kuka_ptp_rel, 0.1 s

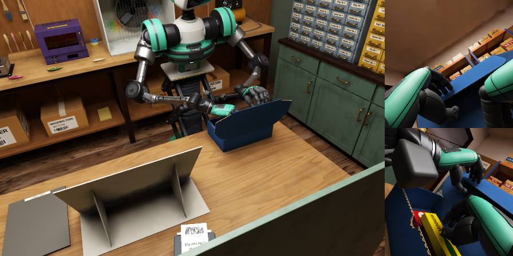R joints 42 34 -45 97 59 -28 -13, 587 -10 869, 38 41 -83, 56 61 56, 5, tips 15 37 124, 21 57 125, 4 57 125, -13 57 121, -28 59 109. L joints 47 30 -62 95 -69 -48 108, 651 47 977, 95 -14 -29, -29 4 -96, 35, tips 15 -21 124, 21 -72 126, 4 -70 124, -13 -73 122, -27 -75 109. Torso joints 230. Base. Camera 1452 -563 1584, -76 29 -58, 40 92 -6

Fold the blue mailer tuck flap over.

R: GRIP(22.2)
L: GRIP(33.0)
L: SET_middle({middle_x -0.1, middle_y -1.0, middle_z 1.0})
